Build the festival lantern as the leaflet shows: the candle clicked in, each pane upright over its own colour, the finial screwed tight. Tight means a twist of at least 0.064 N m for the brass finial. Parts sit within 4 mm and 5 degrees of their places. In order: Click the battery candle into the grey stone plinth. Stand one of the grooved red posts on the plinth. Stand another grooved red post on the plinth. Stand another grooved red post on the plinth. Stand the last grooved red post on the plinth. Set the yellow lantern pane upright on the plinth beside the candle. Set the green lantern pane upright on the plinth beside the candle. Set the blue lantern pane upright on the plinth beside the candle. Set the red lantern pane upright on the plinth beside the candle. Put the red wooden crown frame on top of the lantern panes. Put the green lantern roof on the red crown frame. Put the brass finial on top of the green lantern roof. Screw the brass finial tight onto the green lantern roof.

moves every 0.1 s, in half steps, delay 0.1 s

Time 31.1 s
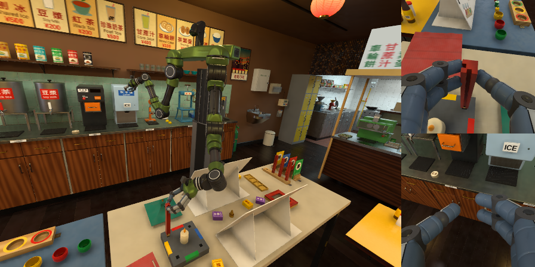C518 R331535662434556551561500579019t500481645i512517646m488518647e420578628 L476630397429551451445502583012t500516645i512486647m488486646e526569489

L503522503499500502500
L507520504497500503500
L507514504
Li500515494m500514495
hold
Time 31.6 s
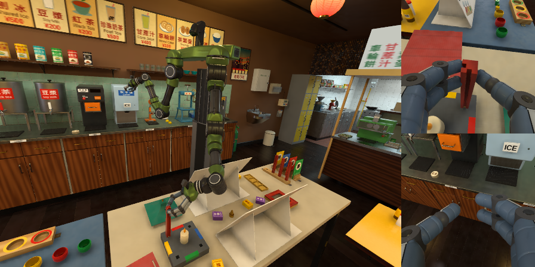C518 R331535662434556551561500579019t500481645i512517646m488518647e420578628 L477635397428549451445502583012t500516645i512486647m488486646e526568487

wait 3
Lt500492497i500508497m500507497
Lt500501500i500501500m500501500
Lt500501500i500498500m500498500
Lt500502500i500497500m500497500
Lt500503500i500496500m500496500
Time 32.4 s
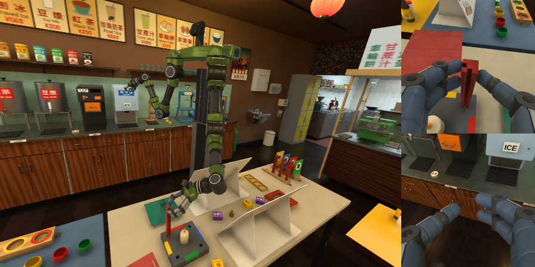C518 R331535662434556551562500579019t500481645i512517646m488518647e420578628 L477635398428549451445502583015t500518645i512485647m488485647e526568487

L500494500t500508500i500491500m500492500
L500476500m500492500
L501454502
L502426501
L502408501
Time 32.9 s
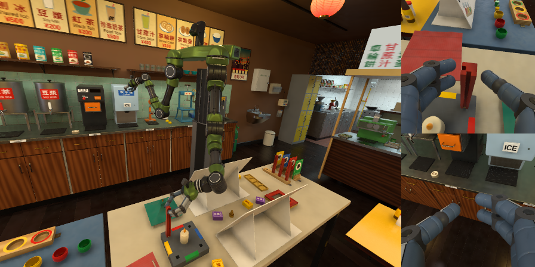C518 R331535662434556551562500579019t500481645i512517646m488518647e420578628 L477632397428549451445502583032t500525645i512476647m488476647e526569489

L509406502501496502500
L518416505501490502500t500496500i500505500m500505500
L540422507502476501500t500495500i500506500
L561422509502466501500m500505500
L581416512502456501500t500499500i500501500m500501500
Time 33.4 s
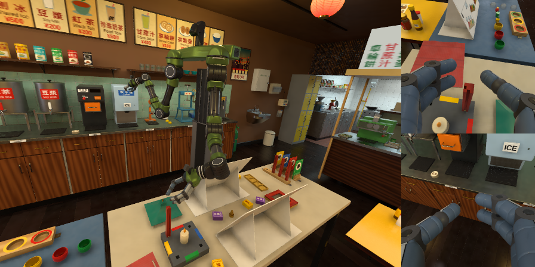C518 R331535662434556551562500579019t500481645i512517646m488518647e420578628 L480615398431549447440502580027t500523645i512479647m488478647e527574498

L594414514502452499500t500495499i500505499m500505499
L603412516504450499500t500498500i500501500m500502500
L607414516504450499500t500494498i500505498m500505498
L609414516504450501500t500500501i500499500m500500501
L609416518502450501500m500499500
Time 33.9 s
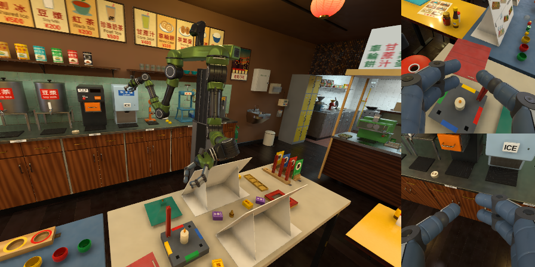C518 R331535662434556551562500579019t500481645i512517646m488518647e420578628 L499597400452552429417500556018t500518645i512483646m488483646e529579514

L609416518502450499500t500502501i500498501
L610416520502450499500
L613416521504448499500
L613416521504448499500
L613418523504448499500
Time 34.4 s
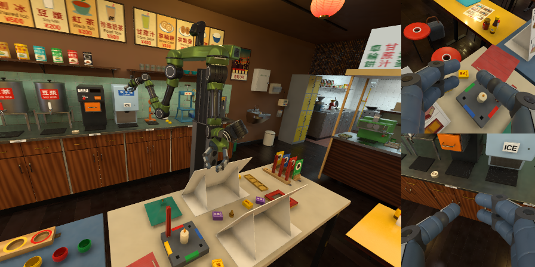C518 R331535662434556551562500579019t500481645i512517646m488518647e420578628 L522580403480554418403500524020t500519645i512482647m488482646e530581523

L611418524502450499500
L610418526502450501500
L608416529502450501500
L607416531502448499500
L606416535502448499500
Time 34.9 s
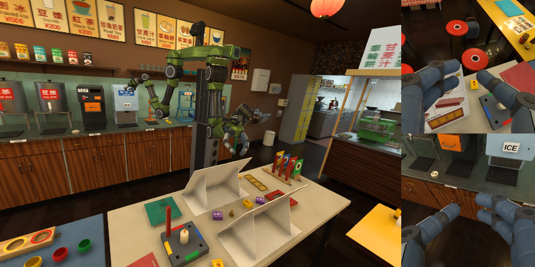C518 R331535662434556551562500579019t500481645i512517646m488518647e420578628 L546563408510556418401499487020t500519645i512482647m488482646e532581522

L604416540502448499500
L599416546502450499500
L592416550499450498500
L583420555499452498500
L565432550498460499500
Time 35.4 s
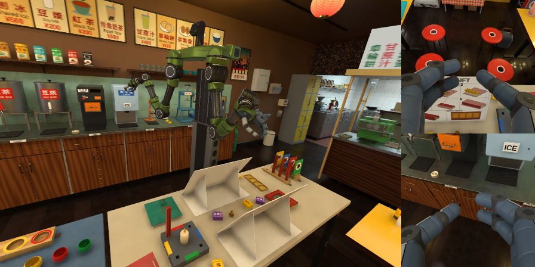C518 R331535662434556551562500579019t500481645i512517646m488518647e420578628 L567546417538557427412500453020t500519645i512482647m488482646e537579516

L548448542498470499500
L529470527
hold
L504494505500496500500
L501498502
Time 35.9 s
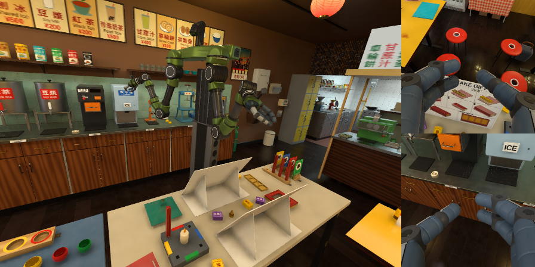C518 R331535662434556551562500579019t500481645i512517646m488518647e420578628 L577536425552556436423500437020t500519645i512482647m488482646e540578512

hold
hold
B500500501
B500500504
B500500508
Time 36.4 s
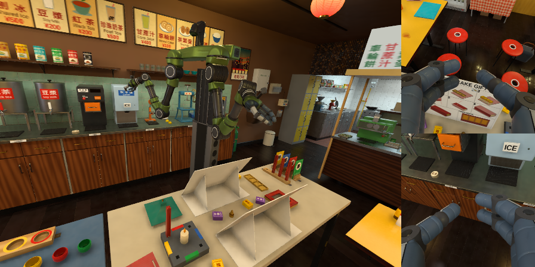C518 R331535662434556551561500579019t500481645i512517646m488518647e420578628 L577536425553556436423500436020t500519645i512482647m488482646e540578512

B500500513
B500500517
B500500522
B500500526
B500500531
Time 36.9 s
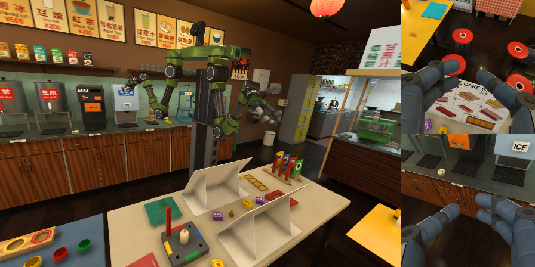C518 R328535653432556547557500582019t500481645i512517646m488518647e418578624 L585536429556556439427500432020t500519645i512482647m488482646e544578514

B500500535
B500500539
B500500543
B500500547
B500500551
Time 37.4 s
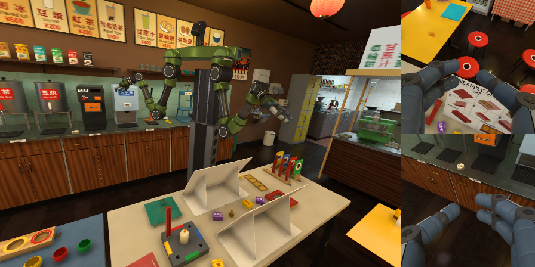C518 R321535629426556538546500589019t500481645i512517646m488518647e414578612 L606536442564556447437500423020t500519645i512482647m488482646e554578520

B500500555
B500500558
B500500562
B500500565
B500500568
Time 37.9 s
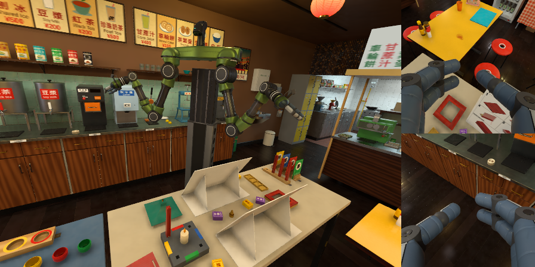C518 R317535591420556522527500596019t500481645i512517646m488518647e412578594 L635536467573556461454500411020t500519645i512482647m488482646e567578533

B500500570
B500500573
B500500576
B500500579
B500500581
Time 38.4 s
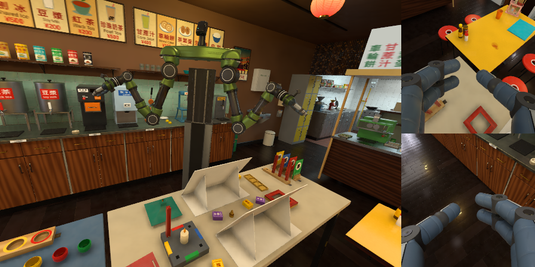C518 R323535543417556500500500600019t500481645i512517646m488518647e414578571 L662536506581556482479500402020t500519645i512482647m488482646e580578552

B500500582
B500500584
B500500585
B500500587
B500500588
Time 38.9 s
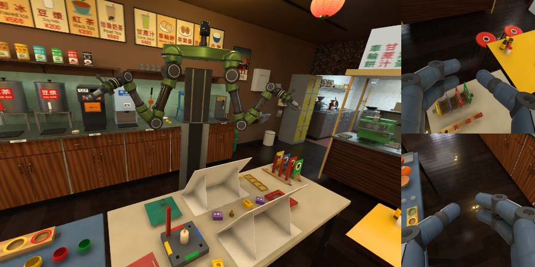C518 R346535492421556475470500595019t500481645i512517646m488518647e424578546 L681536559583556507509500400020t500519645i512482647m488482646e588578578

B500500589
B500500589
B500500589
B500500589
B500500589
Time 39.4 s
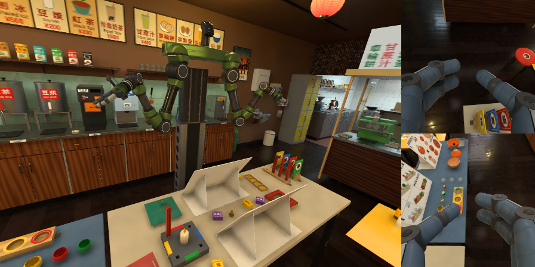C518 R386535447433556451441500581019t500481645i512517646m488518647e443578523 L681536619576556534541500409020t500519645i512482647m488482646e587578608

B500500589
B500500589
B500500588
B500500586
B500500585
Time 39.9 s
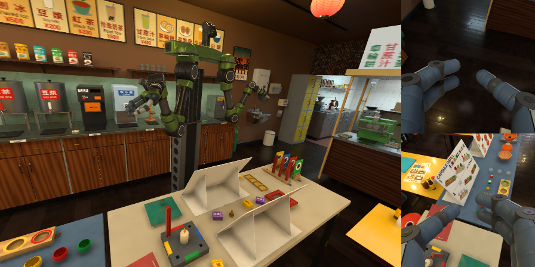C518 R439535418453556432418500557019t500481645i512517646m488518647e468578508 L662536676561556556568500427020t500519645i512482647m488482646e577578635

B500500584
B500500582
B500500580
B500500578
B500500576
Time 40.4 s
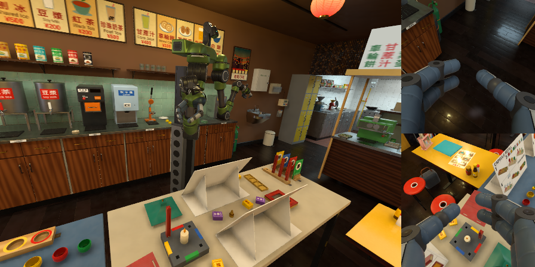C518 R494535408475556421404500530019t500481645i512517646m488518647e494578502 L629536721541556572587500451020t500519645i512482647m488482646e560578656

B500500573
B500500570
B500500568
B500500565
B500500561
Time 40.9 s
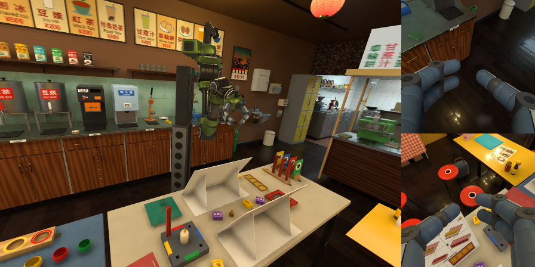C518 R543535413497556417400500503019t500481645i512517646m488518647e518578504 L589536751520556580597500476020t500519645i512482647m488482646e541578670

B500500557
B500500554
B500500551
B500500547
B500500543
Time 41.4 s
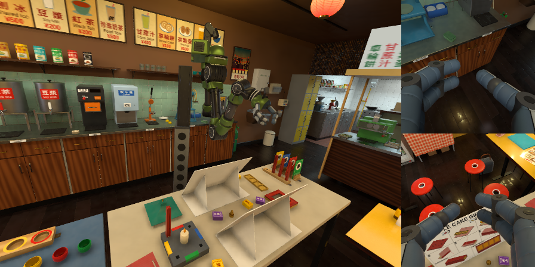C518 R579535426515556418402500482019t500481645i512517646m488518647e536578510 L554536766503556583600500497020t500519645i512482647m488482646e524578676

B500500538
B500500534
B500500530
B500500526
B500500521
